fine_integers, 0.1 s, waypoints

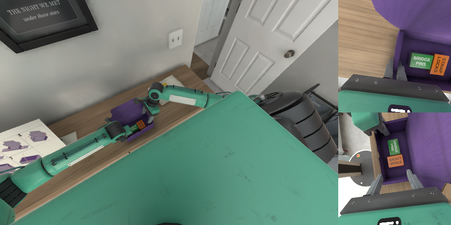R 477 -105 89, 0 42 -91, 100 3 1, 66. L 463 67 24, 23 0 -97, 3 -100 0, 9. Base. Camera 110 -35 766, 41 -26 -87, -53 -85 0
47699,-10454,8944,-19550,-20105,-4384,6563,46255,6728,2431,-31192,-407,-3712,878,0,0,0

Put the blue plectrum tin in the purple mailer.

47746,-20455,8688,-21619,-18155,-4825,6863,46124,6714,2034,-31221,-365,-3477,0,-4,19,-3
